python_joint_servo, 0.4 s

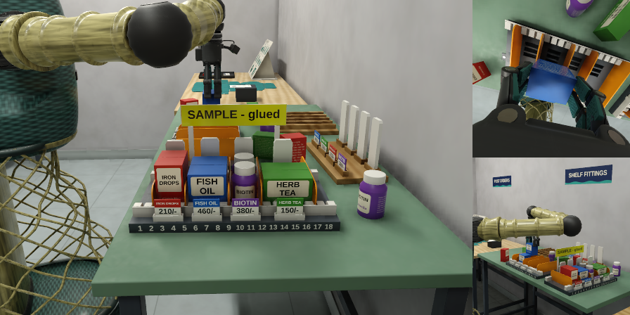R joints 95 60 94 126 -84 -95 -95, 589 -233 171, 0 0 -100, -34 -94 0, 75. Torso joints 603. Base. Camera 222 -1395 384, 33 88 -33, 93 -36 -1
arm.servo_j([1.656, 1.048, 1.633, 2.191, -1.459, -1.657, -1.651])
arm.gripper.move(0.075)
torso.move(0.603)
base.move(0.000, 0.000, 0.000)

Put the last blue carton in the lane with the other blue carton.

arm.servo_j([1.604, 1.053, 1.594, 2.206, -1.541, -1.610, -1.647])
arm.gripper.move(0.071)
